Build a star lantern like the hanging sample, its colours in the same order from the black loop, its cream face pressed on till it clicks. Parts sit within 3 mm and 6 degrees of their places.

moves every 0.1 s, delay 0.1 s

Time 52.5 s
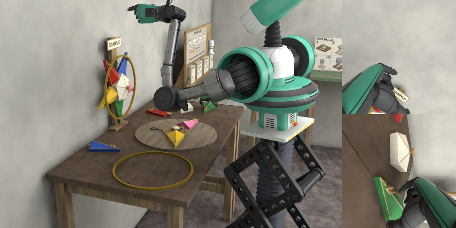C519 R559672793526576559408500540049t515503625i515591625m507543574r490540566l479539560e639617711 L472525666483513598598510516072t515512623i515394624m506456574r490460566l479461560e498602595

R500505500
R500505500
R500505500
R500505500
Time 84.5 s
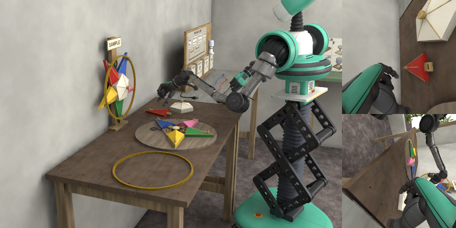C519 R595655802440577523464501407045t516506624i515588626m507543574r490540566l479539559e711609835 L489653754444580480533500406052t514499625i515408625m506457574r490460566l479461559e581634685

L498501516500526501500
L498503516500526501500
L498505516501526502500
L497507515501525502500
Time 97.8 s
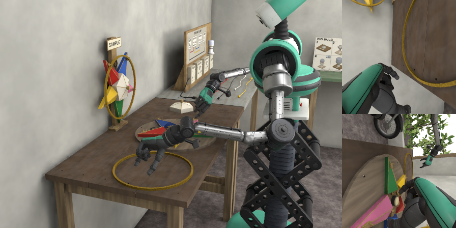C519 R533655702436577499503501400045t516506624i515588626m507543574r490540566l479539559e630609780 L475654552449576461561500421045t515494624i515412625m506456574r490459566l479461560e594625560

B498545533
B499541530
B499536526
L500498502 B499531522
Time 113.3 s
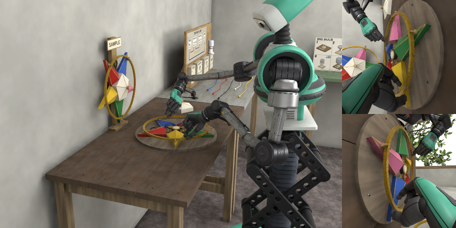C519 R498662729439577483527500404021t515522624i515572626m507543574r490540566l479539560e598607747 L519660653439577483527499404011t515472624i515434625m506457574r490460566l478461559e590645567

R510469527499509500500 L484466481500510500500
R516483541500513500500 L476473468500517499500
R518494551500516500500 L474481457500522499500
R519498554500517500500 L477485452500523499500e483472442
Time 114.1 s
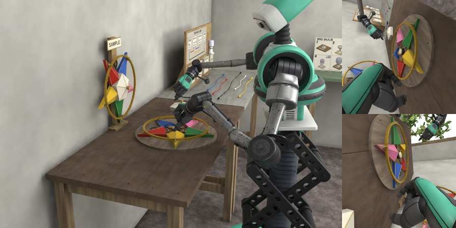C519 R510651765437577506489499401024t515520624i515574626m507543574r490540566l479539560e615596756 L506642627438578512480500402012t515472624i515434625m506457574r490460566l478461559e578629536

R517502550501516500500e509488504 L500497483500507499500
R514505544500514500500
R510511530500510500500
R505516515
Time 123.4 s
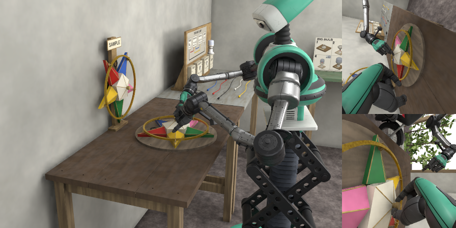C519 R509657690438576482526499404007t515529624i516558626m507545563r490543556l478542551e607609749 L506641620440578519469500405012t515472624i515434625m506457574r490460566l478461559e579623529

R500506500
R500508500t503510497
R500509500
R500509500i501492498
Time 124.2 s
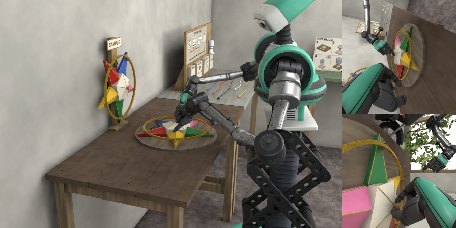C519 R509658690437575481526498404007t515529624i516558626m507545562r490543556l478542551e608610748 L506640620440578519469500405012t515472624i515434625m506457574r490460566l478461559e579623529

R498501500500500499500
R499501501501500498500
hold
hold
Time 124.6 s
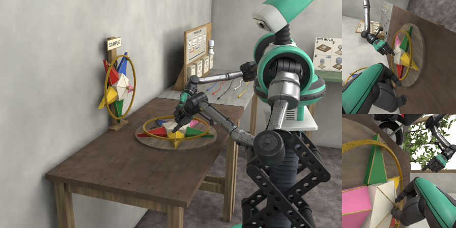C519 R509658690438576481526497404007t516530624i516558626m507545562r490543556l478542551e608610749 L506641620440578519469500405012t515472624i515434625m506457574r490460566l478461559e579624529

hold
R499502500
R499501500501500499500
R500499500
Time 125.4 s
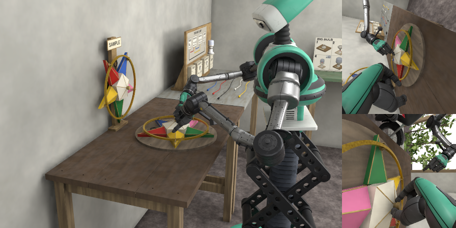C519 R509658690439577482526499404007t516530624i516558626m507545562r490543556l478542551e607609749 L506641620440578519469500405012t515472624i515434625m506457574r490460566l478461559e579623529

hold
R500500500t500506499i501493498
R500502500t500502500i500498500
Rt500499500i500501500
Rt500499500i500502500
Rt500498500i500502500
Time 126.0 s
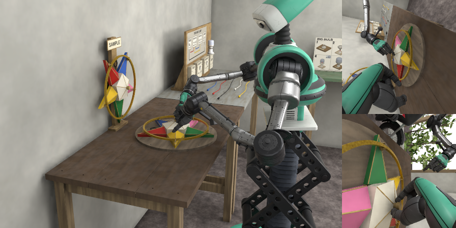C519 R509658690438577482526499404009t516528625i516559626m507545562r490543556l478542551e607610749 L506641620440578519469500405012t515472624i515434625m506457574r490460566l478461559e579623529

Rt500498500i500503500
Rt500494500i500509500m500500502r500499502l500499501
Rt500494500i499514499m500499505r500499504l500499503
Rt500497500i499512499m500499508l501498506
Rt499500500i499504500m499499507r500499506
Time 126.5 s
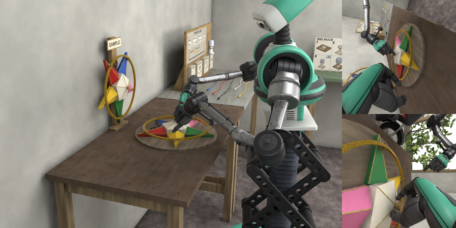C519 R509658690438577482526499404018t516523625i516568625m507544565r490542558l478541552e607610749 L506641620440578519469500405012t515472624i515434625m506457574r490460566l478461559e579623529

Ri499499501m499500506l500500502
Rr500499505l500500502
R500498500i500498500r500500502
R500488499r500500502l501499502
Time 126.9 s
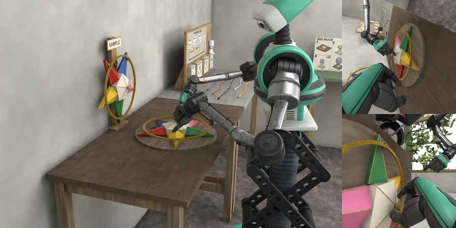C519 R509658690438577482526499404020t515523625i515572626m506543573r490541564l478540557e607610749 L506641620440578519469500405012t515472624i515434625m506457574r490460566l478461559e579623529

R501476501m500500501l500500502
R507466508
R515461517l500500501
R525468531
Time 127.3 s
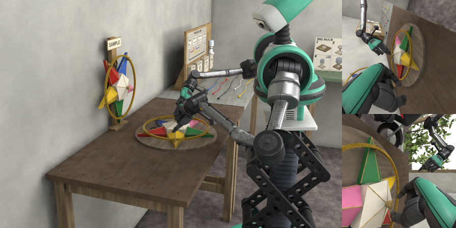C519 R510649691438577483526499403020t515523625i515571626m506543574r490541566l478539559e609606751 L506641620440578519469500405012t515472624i515434625m506457574r490460566l478461559e579623529

R534478543
R538485548
R539487548500499500500
R538487548e524413500 Le500500500
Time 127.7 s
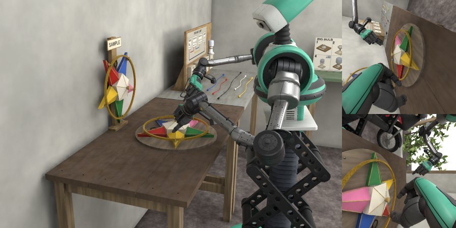C519 R526637710438577483526499403019t515523625i515571626m506543574r490541566l479539560e627575759 L506641620440578519469500405012t515472624i515434625m506457574r490460566l478461559e579623529

R536486549e524438492
R534486548e528466490
R532489542e527482491
R525493532e520494494
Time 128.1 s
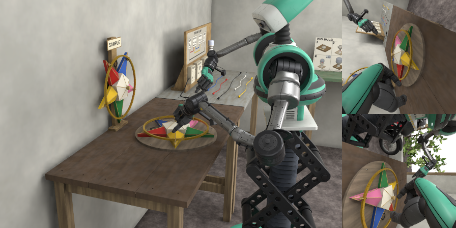C519 R539632728438576483526499404019t515523625i515571626m506543574r490541566l479539560e635557756 L506641619440578519469500405012t515472624i515434625m506457574r490460566l478461559e579623529

R516495523e513500497
R508498512
hold
hold
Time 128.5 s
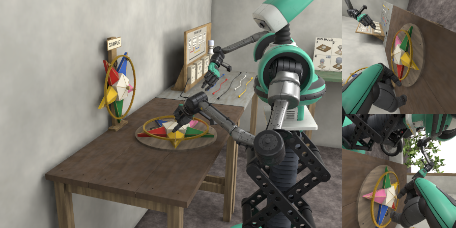C519 R547630738438576482526499404019t515523625i515571626m506543574r490541566l479539560e641555754 L506641620440578519469500405012t515472624i515434625m506457574r490460566l478461559e579623529

hold
R501500500
hold
hold
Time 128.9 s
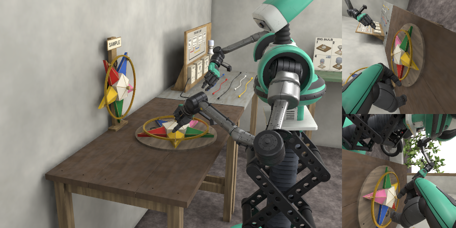C519 R548630738438577482526499404019t515523625i515571626m506543574r490541566l479539560e641555754 L506641620440578519469500405012t515472624i515434625m506457574r490460566l478461559e579623529

hold
hold
hold
hold
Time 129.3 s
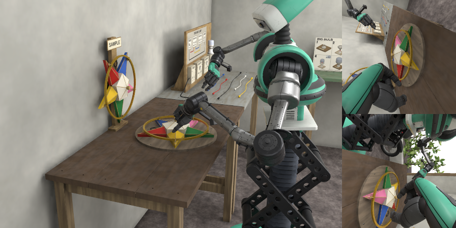C519 R548630738438577482526499404019t515523625i515571626m506543574r490541566l479539560e641555754 L506641620440578519469500405012t515472624i515434625m506457574r490460566l478461559e579623529

hold
hold
hold
hold
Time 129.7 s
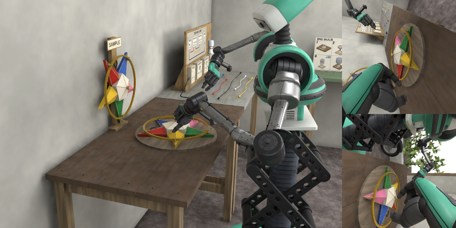C519 R548630738438577482526499404019t515523625i515571626m506543574r490541566l479539560e641555754 L506641620440578519469500405012t515472624i515434625m506457574r490460566l478461559e579623529

done
